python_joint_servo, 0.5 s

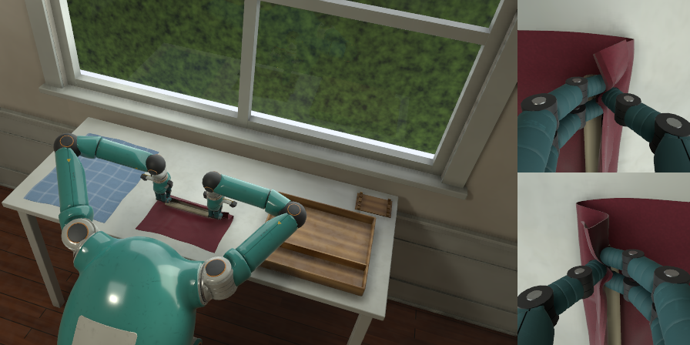R joints 128 64 -69 123 87 -93 -90, 491 -98 46, 30 0 -95, -95 3 -30, 0, tips 0 -6 146, 12 5 147, -12 6 146. L joints 152 70 -100 124 -86 74 82, 500 121 47, 30 0 -95, 95 -4 30, 0, tips 0 7 146, 12 -4 147, -12 -5 147. Torso joints 235. Base. Camera -709 -501 1403, 73 16 -67, 28 -96 8
right.servo_j([2.238, 1.117, -1.213, 2.154, 1.526, -1.632, -1.574])
right.gripper.move(0.000)
right.move_thumb(0.000, -0.006, 0.146)
right.move_index(0.012, 0.005, 0.147)
right.move_middle(-0.012, 0.006, 0.146)
left.servo_j([2.650, 1.220, -1.746, 2.157, -1.495, 1.296, 1.427])
left.gripper.move(0.000)
left.move_thumb(0.000, 0.007, 0.146)
left.move_index(0.012, -0.004, 0.147)
left.move_middle(-0.012, -0.005, 0.147)
torso.move(0.235)
base.move(0.000, 0.000, 0.000)

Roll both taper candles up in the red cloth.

right.servo_j([2.232, 1.122, -1.218, 2.233, 1.481, -1.631, -1.501])
right.move_thumb(0.000, 0.007, 0.139)
right.move_index(0.012, -0.005, 0.142)
right.move_middle(-0.012, -0.003, 0.142)
left.servo_j([2.622, 1.237, -1.716, 2.239, -1.571, 1.305, 1.511])
left.move_thumb(0.000, -0.006, 0.140)
left.move_index(0.012, 0.007, 0.142)
left.move_middle(-0.012, 0.004, 0.142)
